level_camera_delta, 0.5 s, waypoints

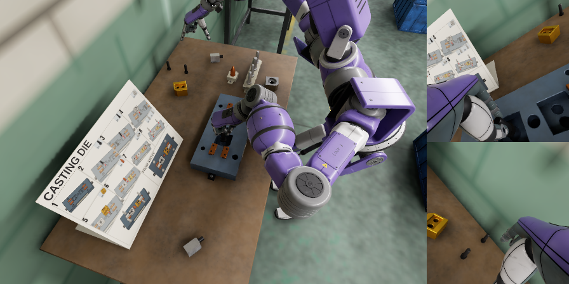R -90 639 995, 0 100 0, -100 0 -3, 72, tips 15 -12 123, 15 106 124, 6 44 75, -10 40 66. L 23 709 530, -1 100 0, 99 1 -15, 3, tips 16 -33 124, 16 -59 126, 6 -44 65, -10 -43 57. Base. Camera 792, -1 82 57, 100 2 0

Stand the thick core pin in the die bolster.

R500500500500500500499t500500500i500500500m500499501r500500500 L500522500501500500497t500492498i501508497m500500500r500500500 B500500500
